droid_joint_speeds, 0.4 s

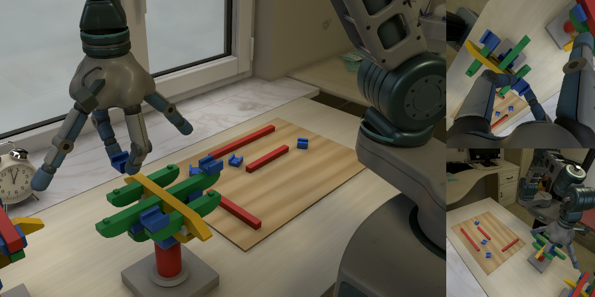R joints 18 -75 26 80 -2 74 60, 449 315 244, -1 0 -100, 100 -2 -1, 25, tips 0 -22 157, 120 0 142, 0 21 158, -116 0 145. Torso joints 591. Base. Camera -33 565 568, 63 -59 -51, -68 -73 1

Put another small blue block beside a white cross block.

[-0.08, 0.03, 0.12, -0.03, 0.00, -0.09, 0.01, 0.94, 0.000, 0.000, 0.000, 0.000, 0.000, 0.000, 0.000, 0.000, 0.000, 0.000, 0.000, 0.000, 0.000, 0.000, 0.000, 0.000]
